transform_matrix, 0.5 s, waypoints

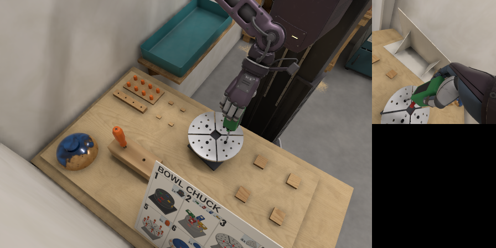R 431 91 314, -2 -3 -100, 97 25 -2, 36, tips 12 14 105, 17 62 105, 4 63 105, -10 62 103, -23 59 92. Base. Camera 782 266 854, -35 -38 -86, -75 66 2
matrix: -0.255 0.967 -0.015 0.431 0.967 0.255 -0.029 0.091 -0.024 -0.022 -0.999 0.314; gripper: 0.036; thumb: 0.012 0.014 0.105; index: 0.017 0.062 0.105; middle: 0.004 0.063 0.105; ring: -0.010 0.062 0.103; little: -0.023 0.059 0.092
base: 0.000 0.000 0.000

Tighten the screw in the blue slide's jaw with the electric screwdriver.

matrix: -0.247 0.969 -0.017 0.431 0.969 0.246 -0.028 0.088 -0.023 -0.023 -0.999 0.300; gripper: 0.021; thumb: 0.013 0.048 0.093; index: 0.017 0.046 0.101; middle: 0.003 0.052 0.102; ring: -0.010 0.055 0.101
